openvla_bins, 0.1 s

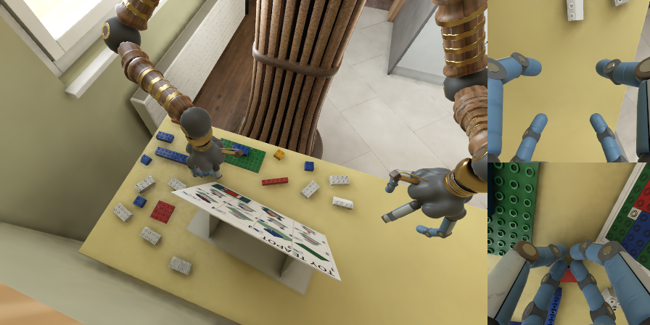R -123 27 852, 0 46 89, -79 55 -28, 14, tips 0 -17 179, 17 -1 178, 0 16 178, -16 0 179. L 464 130 660, 1 45 89, -42 -81 41, 106, tips 0 63 179, 63 0 179, 0 -63 179, -63 0 179. Base. Camera 1493, 0 -46 -89

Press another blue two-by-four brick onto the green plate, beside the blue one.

128 124 121 128 128 128 19 128 128 128 128 128 128 128 128 128 128 128 128 128 128 128 128 128 128 138 128 128 128 128 128 128 128 128 128 128 128 128 128 128 128
